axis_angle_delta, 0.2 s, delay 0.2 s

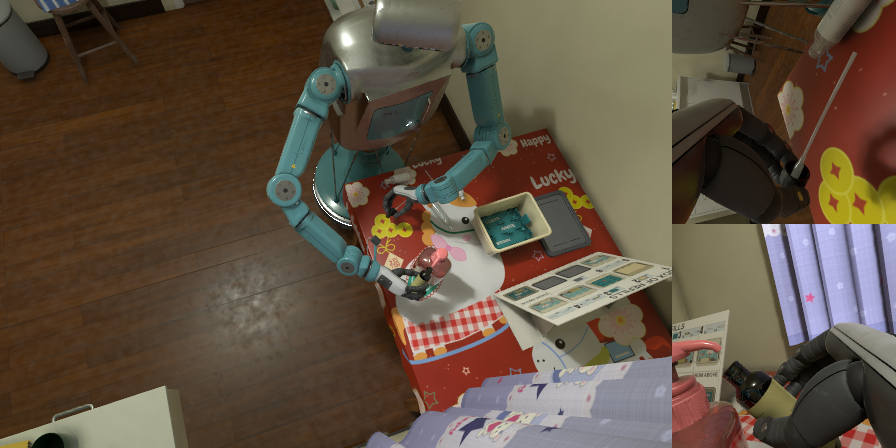R 649 -151 828, 17 88 -44, 95 -2 32, 30, tips 16 23 125, 22 67 126, 4 68 125. L 386 -103 749, 24 -49 -84, 94 33 8, 16, tips 15 -30 124, 21 -64 126, 4 -60 125. Base. Camera 834 -537 2061, -34 17 -93, 39 92 3

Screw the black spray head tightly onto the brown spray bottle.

right position: 0.0 0.0 0.0; gripper: 1.5; thumb: 0.3 2.2 -0.6; index: -0.2 -1.5 -0.5; middle: 0.0 -0.5 -0.2
left position: -0.6 2.2 3.7; rotation: -0.69 -0.68 0.22 17.6; gripper: 0.1; thumb: 0.1 -1.2 -0.3; index: -0.1 0.9 -0.3; middle: 0.1 0.5 -0.2
base: 0.0 0.0 0.0
